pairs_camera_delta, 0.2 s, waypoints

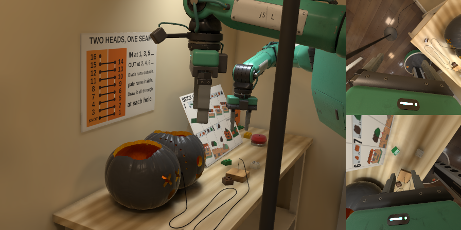R 259 47 1603, -5 97 23, 100 4 6, 44. L 55 -11 823, -5 97 24, -1 -24 97, 110. Base. Camera 1345, 5 -97 -24

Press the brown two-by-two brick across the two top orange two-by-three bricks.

R: position x=-20 y=+12 z=-51 rotation rx=+0.1 ry=-2.9 rz=-0.8 | L: position x=+0 y=+0 z=+0 | base forward=+0 left=+0 turn_left=+0.0
